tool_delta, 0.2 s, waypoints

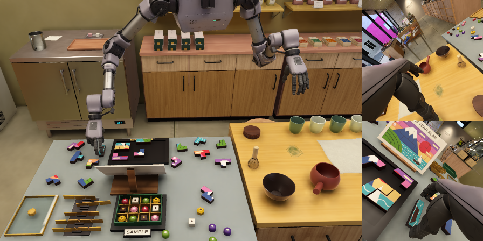R -404 915 1097, 0 100 -1, 8 -1 -100, 81, tips 14 -2 125, 25 94 125, 5 95 126, -11 40 66, -27 37 59. L 499 642 1195, 0 100 0, -20 0 98, 96, tips 15 12 123, 26 -105 124, 5 -106 125, -16 -106 122, -40 -102 103. Base. Camera 953, -1 57 82, 100 1 0

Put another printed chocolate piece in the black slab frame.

R500500510500500500499t500500500i500499500m500500500r500500500l500500499 L500500500 B500500500
